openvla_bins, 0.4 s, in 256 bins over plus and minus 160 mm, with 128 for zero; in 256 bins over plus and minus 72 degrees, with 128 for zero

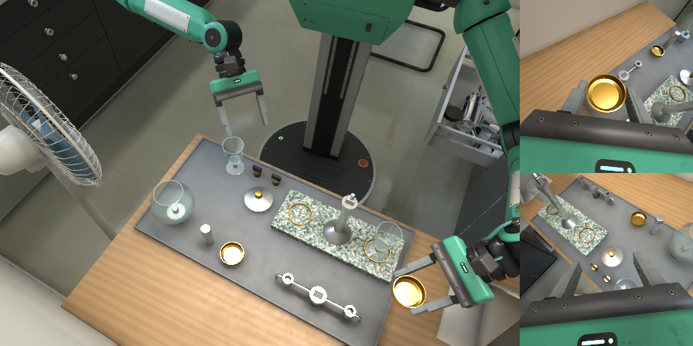R -31 -112 899, 26 94 23, -93 30 -19, 82. L 276 218 693, -75 50 44, -24 -82 52, 58. Base. Camera 925, 0 -54 -84

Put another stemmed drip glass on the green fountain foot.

95 131 181 128 122 119 189 128 128 128 128 128 128 121 128 128 128
